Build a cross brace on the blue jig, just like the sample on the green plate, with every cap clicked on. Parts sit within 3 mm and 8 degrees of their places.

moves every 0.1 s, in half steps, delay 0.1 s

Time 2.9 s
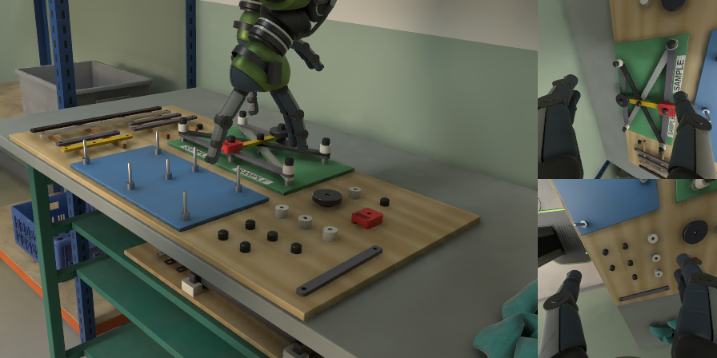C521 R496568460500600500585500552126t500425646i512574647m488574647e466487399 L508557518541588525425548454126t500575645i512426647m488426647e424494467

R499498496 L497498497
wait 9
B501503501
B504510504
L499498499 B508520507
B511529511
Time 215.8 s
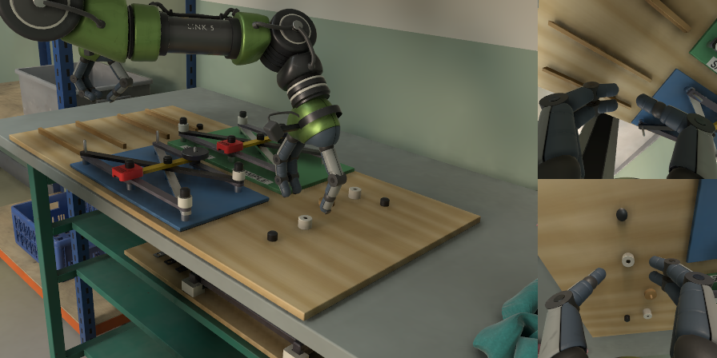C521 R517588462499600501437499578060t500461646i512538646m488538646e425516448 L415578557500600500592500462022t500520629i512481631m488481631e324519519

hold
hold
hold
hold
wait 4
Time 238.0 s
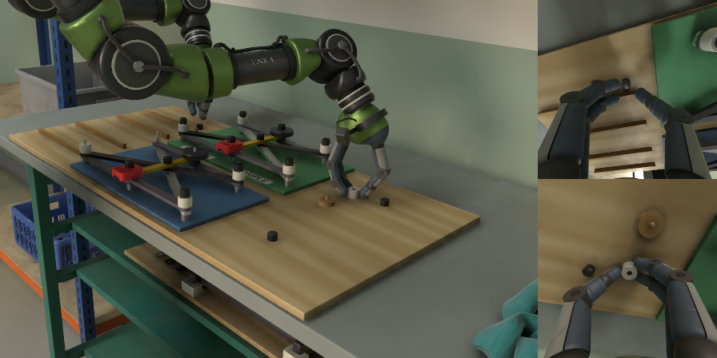C521 R541597494500600499413500549017t500483646i512517647m488518646e448537463 L463590589499600500540500408021t500519646i512481647m488482647e384523558

Rt500504498i500497499m500498499
Rt500509496i500493497m500495498
Rt500514494i500490496m500492496
Ri500490496m500490496
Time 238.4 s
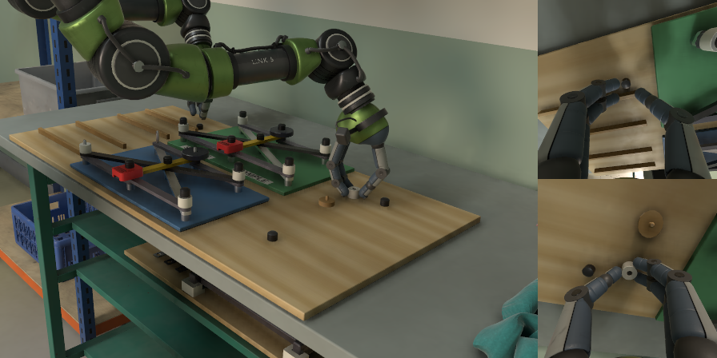C521 R541597494500600499413500549014t500485646i512516647m488516647e448537463 L463590589499600500540500408021t500519646i512481647m488482647e384523558

Ri500490496
hold
R497494500m500490496
R497484500i500491497
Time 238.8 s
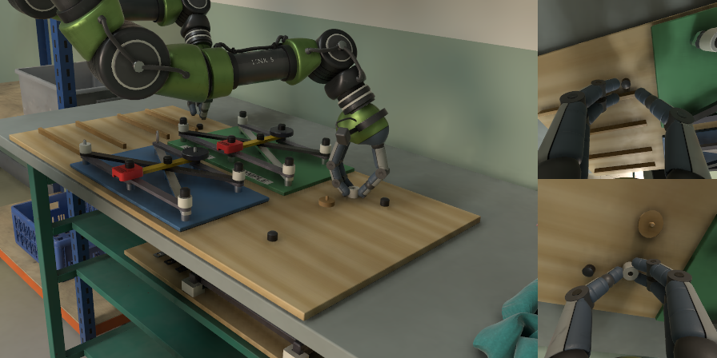C521 R541597494500600499413500549011t500487645i512515646m488516646e448537463 L463590589499600500540500408021t500519646i512481647m488482647e384523558

R494468500
R487444504500496500500
R473428510500494500500
R441426526501486501500
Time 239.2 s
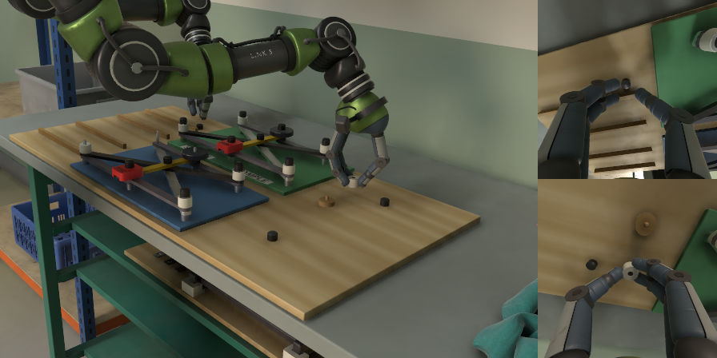C521 R540590494500600500412500547011t500487645i512515646m488515646e447538463 L463590589499600500540500408021t500519646i512481647m488482647e384523558

R409438539501478501500
R383456554500470503500
R372474560500466503500
R368488561500466503500
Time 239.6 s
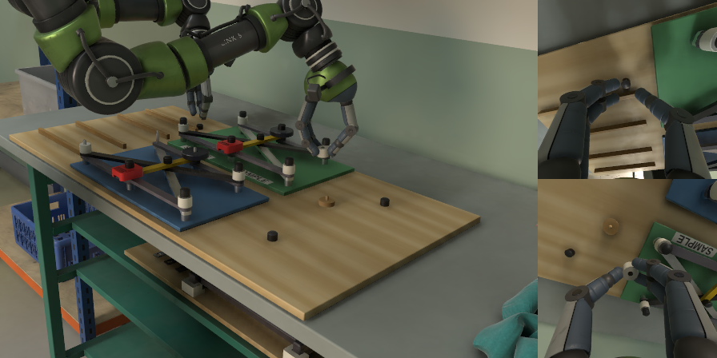C521 R524580502500600500406500534011t500487645i512515646m488515646e438543462 L463590589499600500540500408021t500519646i512481647m488482647e384523558

R366496563500466503500
R366500563500466503500
R366500563501466504500
R366500563501464504500
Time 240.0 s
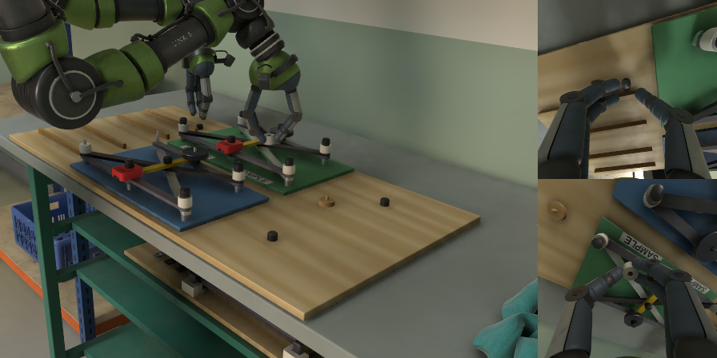C521 R500579513499600500401499514011t500487645i512515646m488515646e424548460 L463590589499600500540500408021t500519646i512481647m488482647e384523558

R365500561501464504500
R365500561500466503500
R368500561500466503500
R371500561500466503500
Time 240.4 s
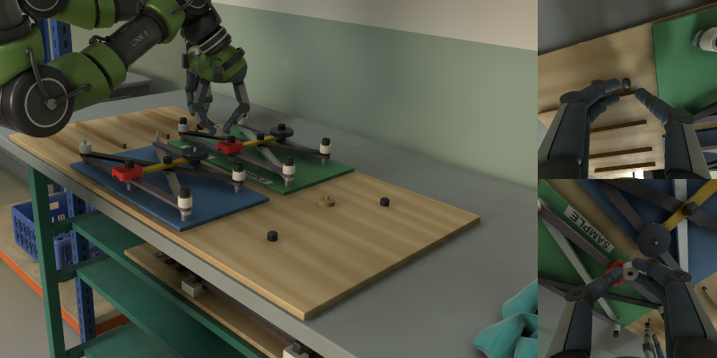C521 R476579524498600499400498492011t500487645i512515646m488515646e414551456 L463590589499600500540500408021t500519646i512481647m488482647e384523558

R373500558500468506500
R385502552500472506500
R403502545500476503500
R433508532501482501500
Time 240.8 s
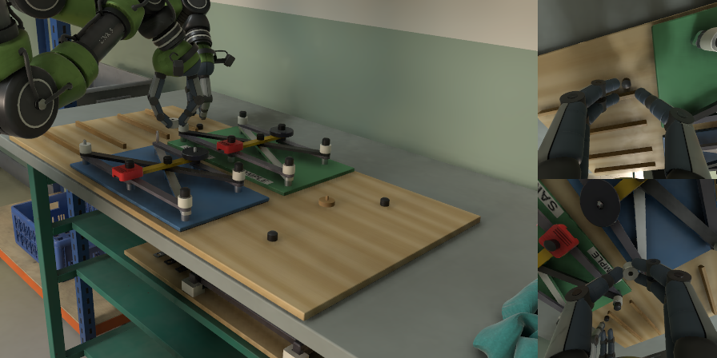C521 R454579535496600498404496472011t500487645i512514646m488516646e408551455 L463590589499600500540500408021t500519646i512481647m488482647e384523558

R459514519501488501500
R482512507
hold
hold
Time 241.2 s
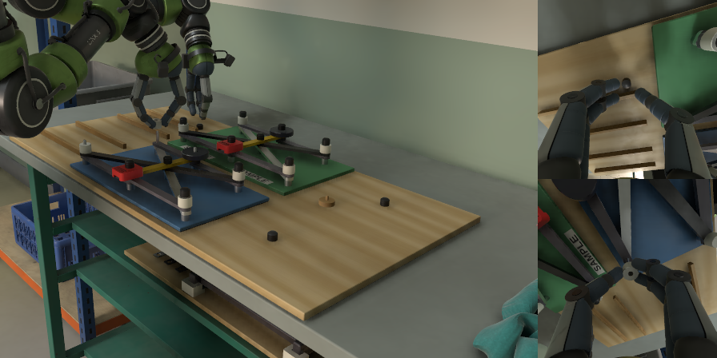C521 R447581538496600498406496466011t500487645i512514646m488516646e407552455 L463590589499600500540500408021t500519646i512481647m488482647e384523558

hold
hold
hold
hold
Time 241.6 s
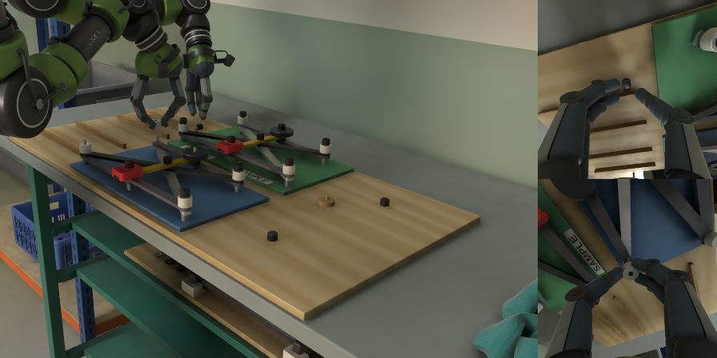C521 R447581538496600498406495466011t500487645i512514646m488516646e407552455 L463590589499600500540500408021t500519646i512481647m488482647e384523558

Rm500488496
hold
hold
R500500497
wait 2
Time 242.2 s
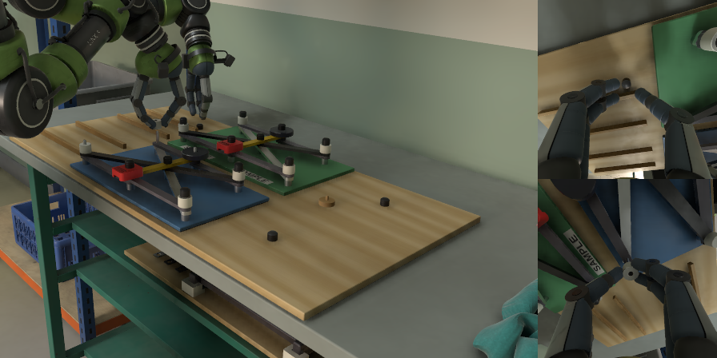C521 R447581538496600498406495466010t500487645i512513646m488516646e407552455 L463590589499600500540500408021t500519646i512481647m488482647e384523558

R499498499
hold
hold
R500500500
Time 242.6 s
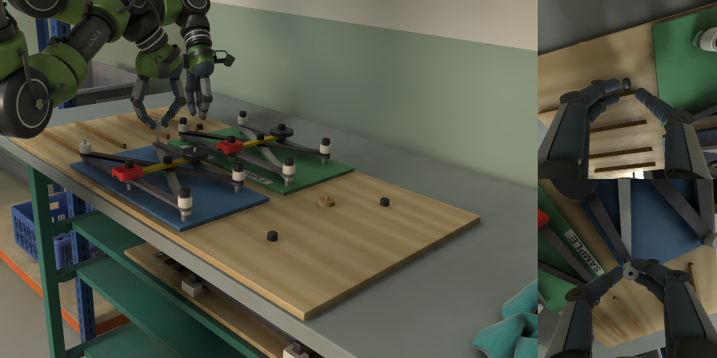C521 R447582538496600498406495466010t500487645i512513646m488516646e407552455 L463590589499600500540500408021t500519646i512481647m488482647e384523558

R501504499
R501506499
R501506499
R500506497
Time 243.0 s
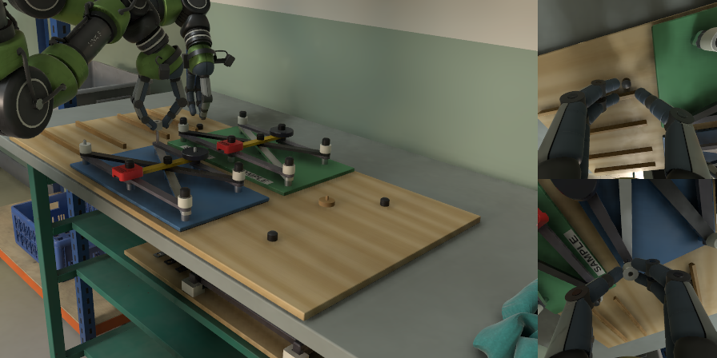C521 R447582538495600498406495466011t500487645i512514646m488516646e407552455 L463590589499600500540500408021t500519646i512481647m488482647e384523558

R500504497
R499502499
R499500501
hold
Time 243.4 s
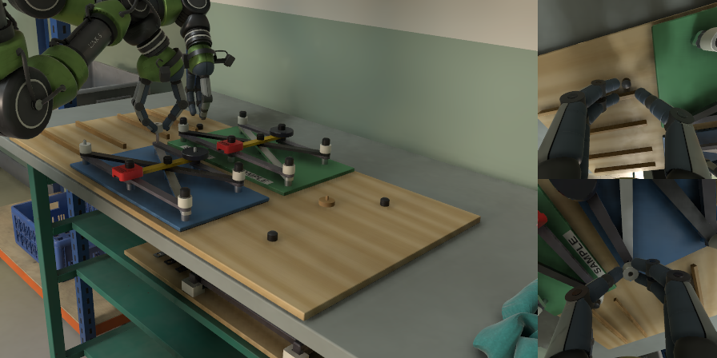C521 R447583538495600498406495466011t500487645i512514646m488516646e407552454 L463590589499600500540500408021t500519646i512481647m488482647e384523558

R497500500
L499502499
R497502497 L497506497
R497504497 L497510497500500497500
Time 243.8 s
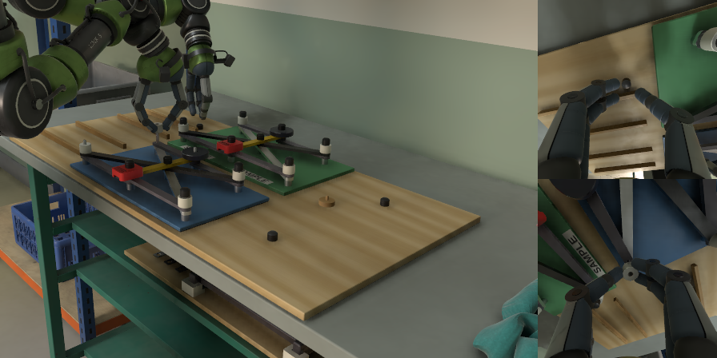C521 R447583538496600498406495466011t500487645i512514646m488516646e407552455 L463590589499600500540500408021t500519646i512481647m488482647e384523558

R499506499 L497510497
R499506499 L499510499
R500508497 L499510499
R500510497 L499510499500498500500
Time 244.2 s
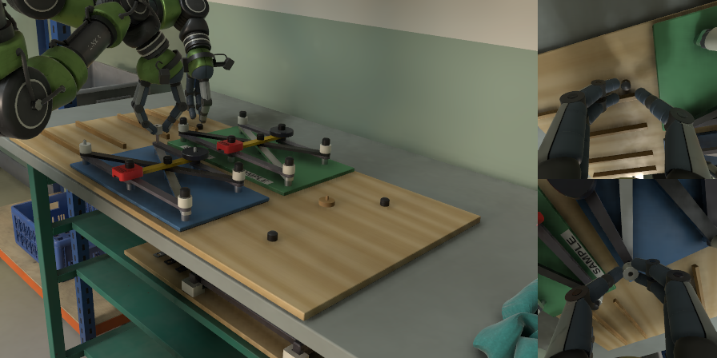C521 R447584538496600498406495466011t500487645i512514646m488516646e406552454 L463592589500600500540500408021t500519646i512481647m488482647e384523558

R499512499t500510496m500487494 L496510499
R499510499 L497510497
R499510499 L497510497
R499510499 L499510499
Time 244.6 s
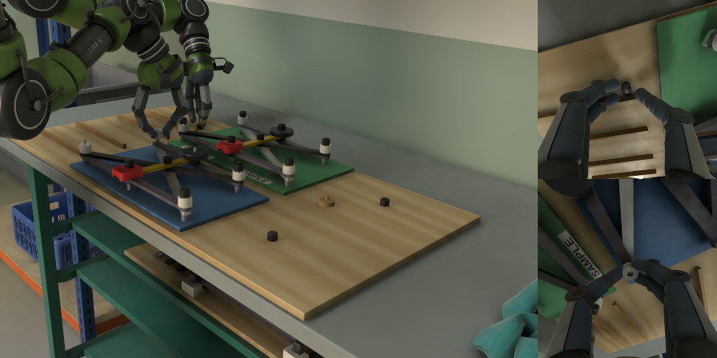C521 R447587538495600498406495466011t500486645i512514646m488515646e406552454 L463595589500600500541500409021t500519646i512481647m488482647e384523558

R499510499 L499510499
R499508499 L499510499
R499506499 L497508497
L497506497
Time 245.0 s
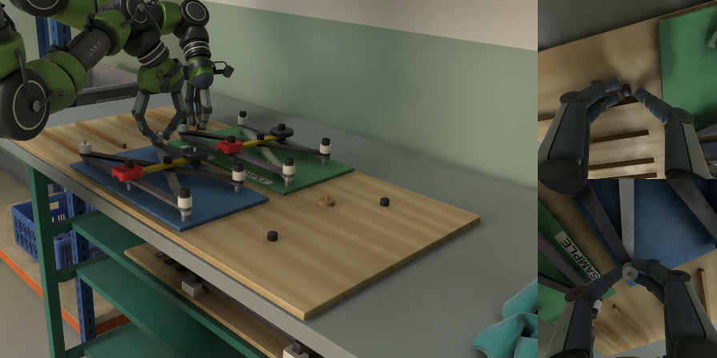C521 R447589538496600498406495466011t500486645i512514646m488515646e406552453 L463597589500600500541500409021t500519646i512481647m488482647e385522559

hold
hold
hold
Rt500505498i500496499m500494498 Lt500495500i500506500m500505500
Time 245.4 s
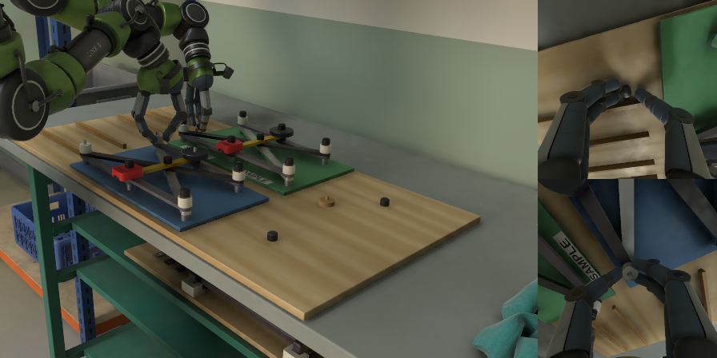C521 R447589538496600498406495466011t500486645i512514646m488515646e406552453 L463597589500600500541500409021t500519646i512481647m488482647e385522559

Rt500501500i500499500m500499500
Rt500499500i500502500m500501500 Lt500495500i500506500m500506500
Rt500498500i500503500m500503500 Lt500495500i500506500m500506500
Rt500496500i500504500m500503500 Lt500495500i500506500m500506500
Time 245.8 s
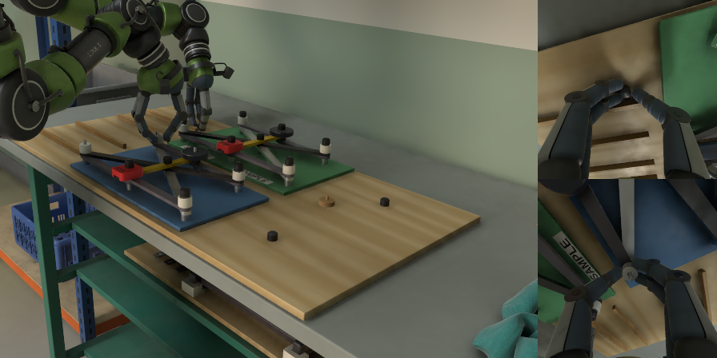C521 R447589538496600498406495466013t500485645i512514646m488517646e406552453 L463597589500600500541500409012t500515646i512486647m488486647e385522559

Rt500493500i500506500m500506500 Lt500497500i500506500m500506500
Ri500505500 Lt500496498i500503498m500503498
Rm500502500 Lt500490495i500506496m500506496
Lt500485493i500510495m500510495
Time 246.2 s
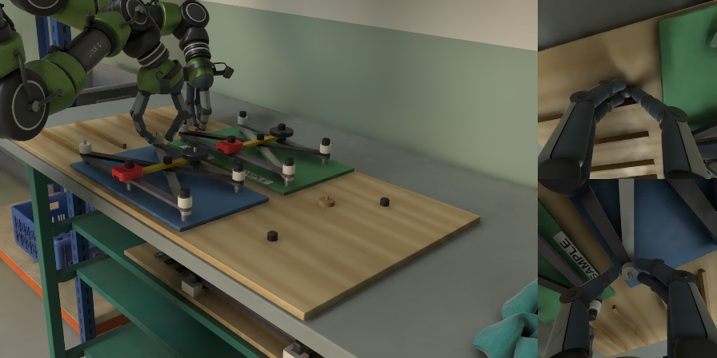C521 R447589538496600498406495466023t500480645i512519646m488521646e406552453 L463597589501600500541500409007t500514646i512490648m488489648e385522559

Rt500499500 Lt500485493i500511495m500511495
Ri500501500
hold
R499490499 L496492499
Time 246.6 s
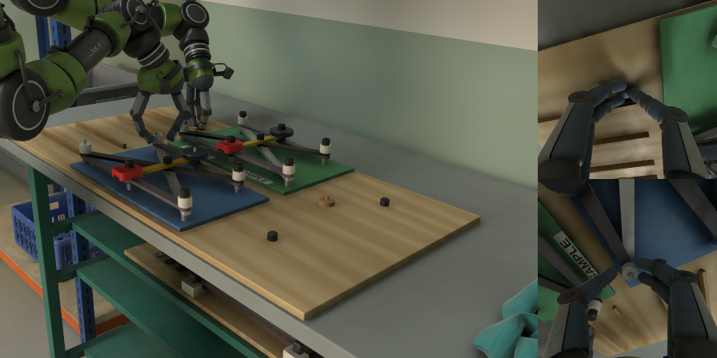C521 R447589538496600498406495466027t500477645i512521646m488522646e406552453 L463598589500600500541500409004t500511644i512490646m488490646e385522559

R499476499 L497480497
R510460496500502500500 L497460494
R529450484500508500500 L496440487
R559450468500514500500 L488426469501502499500
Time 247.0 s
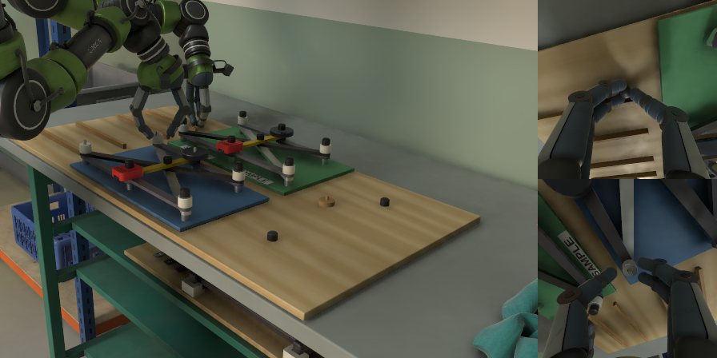C521 R448586538496600498406495466028t500477645i512522646m488522646e406552454 L463595589500600500541500409004t500511644i512490646m488490646e384524558

R590460451499522499500 L481420442503502500500
R614474440499526499500 L473430413503504503500
R625486435500528497500 L466446389503504503500
R629494433500530497500 L462468376503504503500
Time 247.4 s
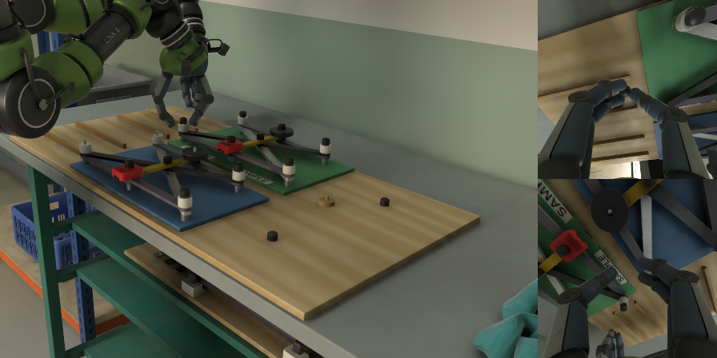C521 R462578531495600499403495477028t500477645i512522646m488522646e410551455 L460581580501600501540501408004t500511644i512490646m488490646e378531551

R631498432500530497500 L459484370503504503500
R632500433500530497500 L459494370503504503500
R631500432500530497500 L460500372503504503500
R631498435499532496500 L463506383
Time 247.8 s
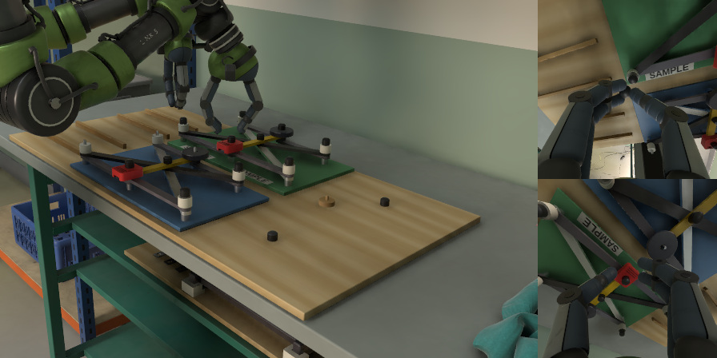C521 R486578519496600500400496496028t500477645i512522646m488522646e417550457 L453577558500600504537504407004t500511644i512490646m488490646e369541539

R629498433499532496500 L468512401501504501500
R631500435499530496500 L475518428
R631500435499530496500 L485524458
R631498435499530496500 L491522480500500500500
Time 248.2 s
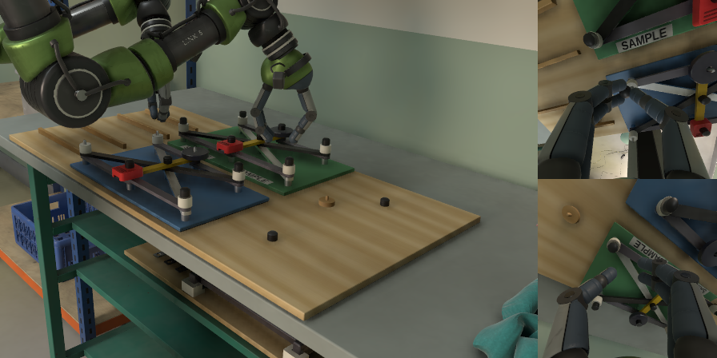C521 R510578507497600501401497515028t500477645i512522646m488522646e428547460 L447579539499600506535506407004t500511644i512490646m488490646e362546530

R631498435499530496500 L496514493
R628504435499530496500
R626512436499530496500
R611526443500528497500
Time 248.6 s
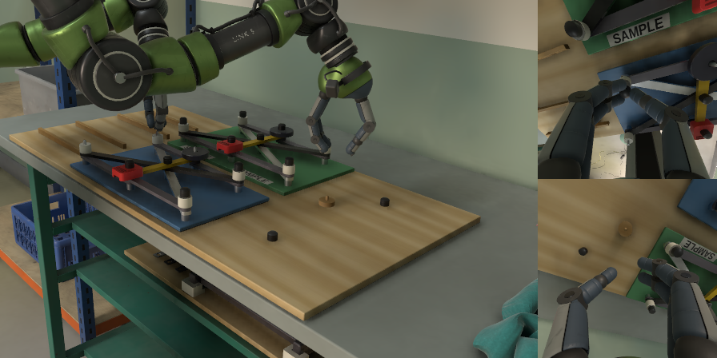C521 R535578495498600500406498534028t500477645i512522646m488522646e444540462 L447582536499600506535506407004t500511644i512490646m488490646e360546529

R587542456500522497500
R556550471500514497500
R528548485
R507534496
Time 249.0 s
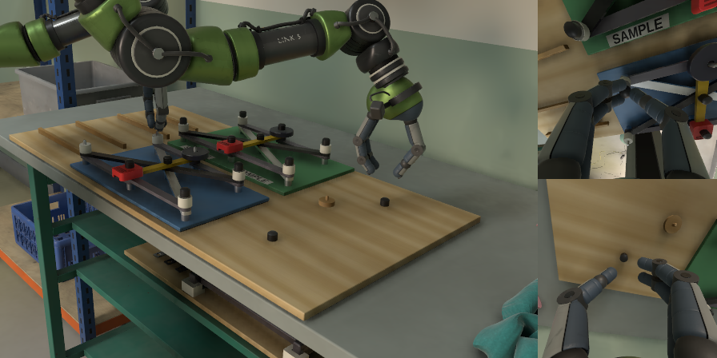C521 R552585486498600500412498547028t500477645i512522646m488522646e457532462 L447582536499600506535506407004t500511644i512490646m488490646e360547529

R497518500 Lt500488495i500511495m500512495
hold
hold
hold
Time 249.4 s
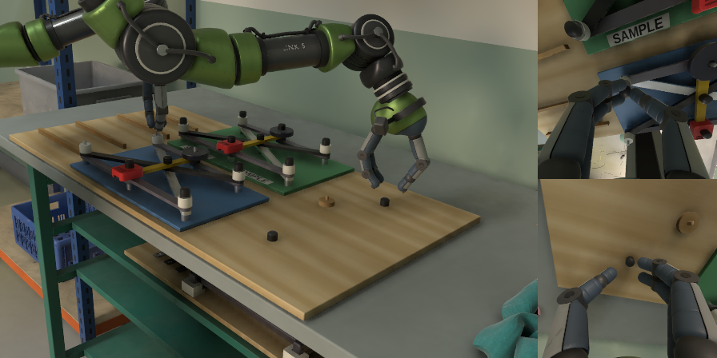C521 R554590485499600500412499548028t500477645i512522646m488522646e458531462 L447582536499600506535506407004t500511644i512490646m488490646e360547529

hold
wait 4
R496496501 L496498501
hold
hold
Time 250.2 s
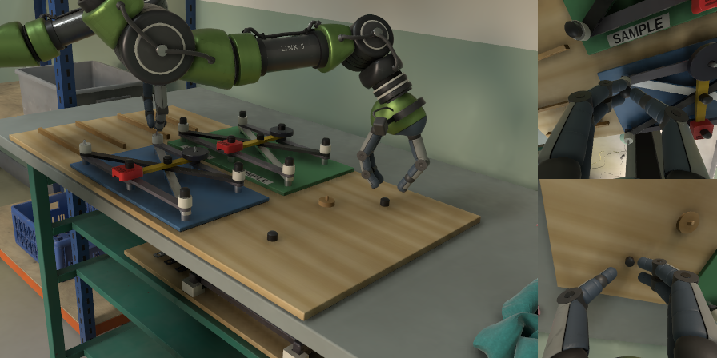C521 R554590486499600500412499548028t500477645i512522646m488522646e458531462 L447582536499600506535506407004t500511644i512490646m488490646e360547529

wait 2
L496502501
L494504503
L494506503
L496508501
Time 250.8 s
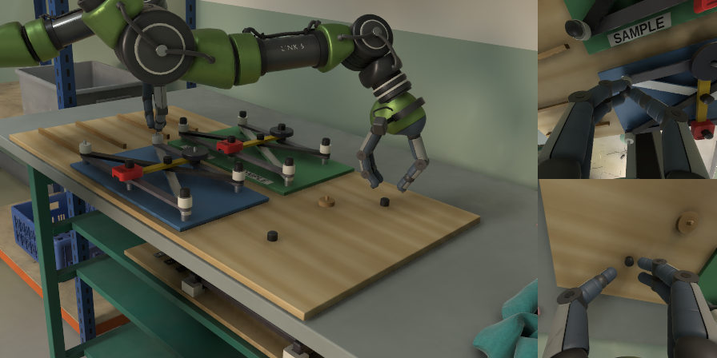C521 R553590486499600500412499548028t500477645i512522646m488522646e458531462 L447582537499600506535506407004t500511644i512490646m488490646e359547529

hold
L497506500
hold
hold
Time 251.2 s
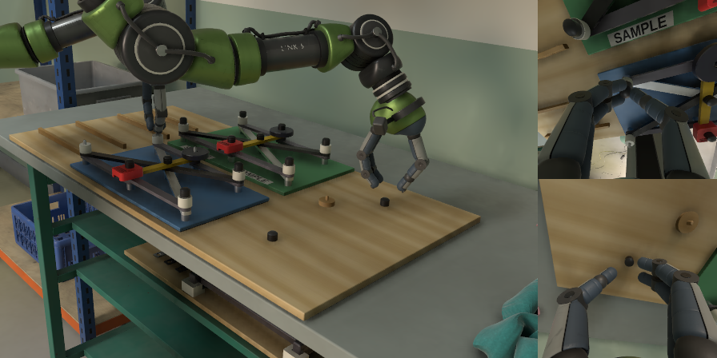C521 R553590486499600500412499548028t500477645i512522646m488522646e458531462 L446584537499600506535506407004t500511644i512490646m488490646e359547529

L496500501
hold
L494500500
L496500499
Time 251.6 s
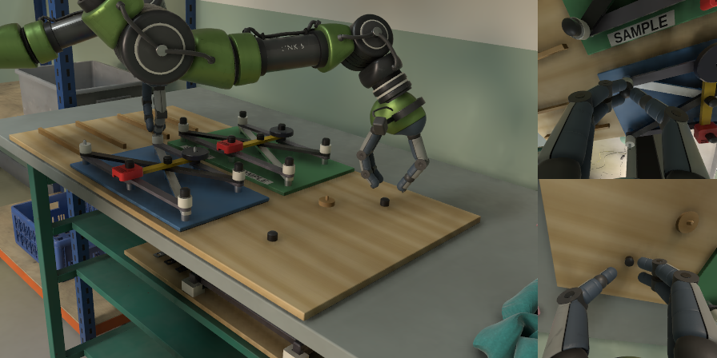C521 R553590486499600500412499548028t500477645i512522646m488522646e458531462 L446584537499600506535506407004t500511644i512490646m488490646e359547529

hold
L497502500
hold
L497502500
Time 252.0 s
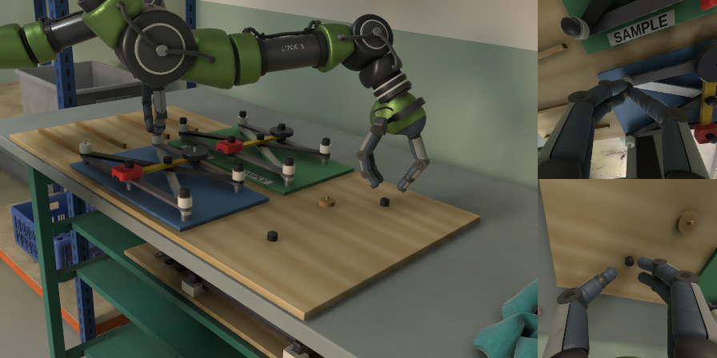C521 R553590486499600500412499548028t500477645i512522646m488522646e458531462 L446585537499600506535506407004t500511644i512490646m488490646e359547529

hold
hold
hold
Rt500503500i500496500m500497500 L497500500
Rt500503499i500498500m500498500 L497502500
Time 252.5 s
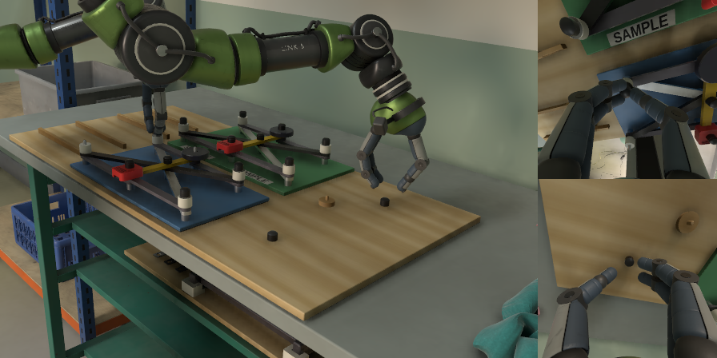C521 R553590486499600500412499548028t500477645i512522646m488522646e457531462 L446585537499600506535506407004t500511644i512491646m488490646e359547529

Rt500503500i500498500 L497506500
Rt500504499i500497499m500498499 L497508500
R497498500t500508497i500493498m500494498 L497510500
R497502500t500501500i500499500m500499500 L497510500
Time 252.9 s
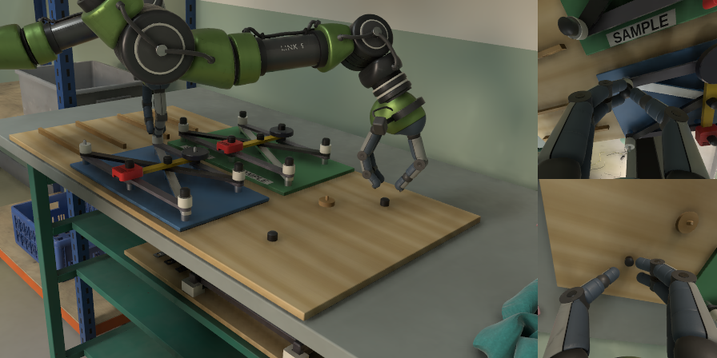C521 R553590486499600500412499548020t500481645i512519646m488519646e457531462 L446586537499600506535506407004t500511644i512491646m488490646e359547529

R497506500t500503499i500497500m500497500 L497512500
R497510500t500496502i500503501m500502501
R497512500i500502501m500501501
R497512500
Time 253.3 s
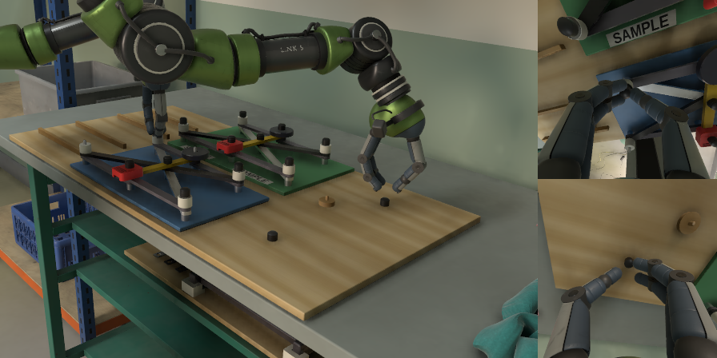C521 R553591486499600500412499548017t500483644i512517646m488517646e458531462 L446586537499600506535506407004t500511644i512491646m488490645e359547529

R499510501499500499500 L494508500
R499510501 L496504499
R497510500 L496500499
R497510500 L496496499
